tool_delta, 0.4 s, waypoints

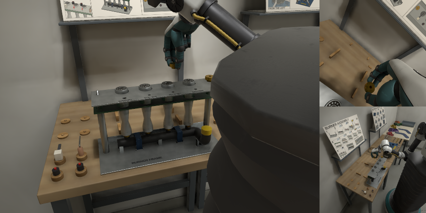R 41 175 640, 1 100 0, -34 0 94, 19, tips 15 31 124, 24 65 125, 6 63 125, -10 43 56, -22 41 51. Base. Camera 393, -1 44 90, 100 2 0

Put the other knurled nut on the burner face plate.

R500500500500500500485t501508498i499495499m500497499r500500500l500500500 B500500628
